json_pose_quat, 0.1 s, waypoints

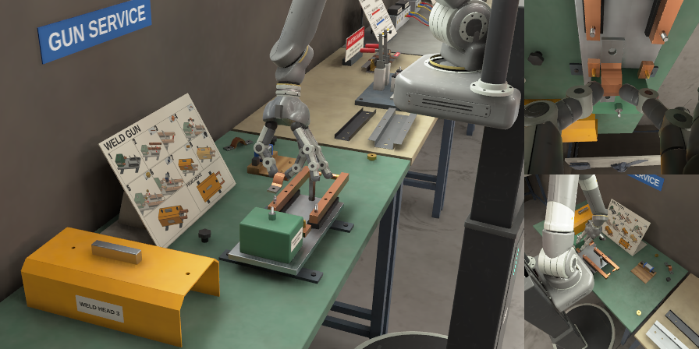R 367 318 191, -11 36 -93, -99 -14 6, 17, tips 0 -22 175, 30 107 171, 0 19 177, -30 94 176. Base. Camera -301 1595 851, 45 -79 -42, -87 -49 0
{"arm": {"position": [0.367, 0.318, 0.191], "rotation": [0.101, -0.738, 0.647, 0.165], "gripper": 0.017, "thumb": [0.000, -0.022, 0.175], "index": [0.030, 0.107, 0.171], "middle": [0.000, 0.019, 0.177], "ring": [-0.030, 0.094, 0.176]}, "base": [0.000, 0.000, 0.000]}

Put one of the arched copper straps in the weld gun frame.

{"arm": {"position": [0.295, 0.324, 0.173], "rotation": [0.099, -0.732, 0.651, 0.175], "gripper": 0.003, "thumb": [0.000, -0.004, 0.168], "index": [0.030, 0.108, 0.170], "middle": [0.000, -0.009, 0.164]}}
